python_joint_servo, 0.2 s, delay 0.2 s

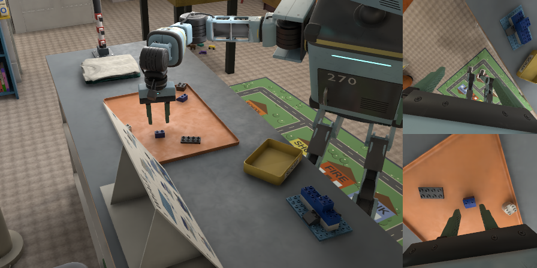R joints 107 80 -72 93 88 -91 -26, 472 -539 65, 0 1 -100, 61 -79 0, 43. L joints 151 48 -94 117 -66 97 -110, 428 204 235, 0 0 -100, 0 -100 0, 110. Torso joints 309. Base. Camera 1453 130 780, -74 -39 -55, -46 89 0
right.servo_j([1.864, 1.399, -1.262, 1.618, 1.528, -1.592, -0.445])
right.gripper.move(0.043)
left.servo_j([2.637, 0.840, -1.632, 2.042, -1.147, 1.689, -1.924])
left.gripper.move(0.110)
torso.move(0.309)
base.move(0.000, 0.000, 0.000)

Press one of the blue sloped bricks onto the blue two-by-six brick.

right.servo_j([1.855, 1.397, -1.266, 1.618, 1.524, -1.579, -0.443])
